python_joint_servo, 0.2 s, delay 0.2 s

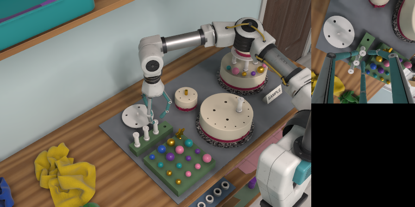R joints 109 12 -103 74 -73 86 59, 562 73 142, 0 0 -100, -100 -2 0, 35, tips 0 -24 200, 21 12 200, -21 12 199. Torso joints 313. Camera -177 645 1158, 56 -44 -71, -65 -76 -4
arm.servo_j([1.900, 0.205, -1.790, 1.290, -1.278, 1.494, 1.023])
arm.gripper.move(0.035)
arm.move_thumb(0.000, -0.024, 0.200)
arm.move_index(0.021, 0.012, 0.200)
arm.move_middle(-0.021, 0.012, 0.199)
torso.move(0.313)

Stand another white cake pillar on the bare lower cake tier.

arm.servo_j([1.884, 0.206, -1.798, 1.296, -1.292, 1.473, 1.027])
arm.move_index(0.020, 0.012, 0.199)
arm.move_middle(-0.020, 0.012, 0.199)
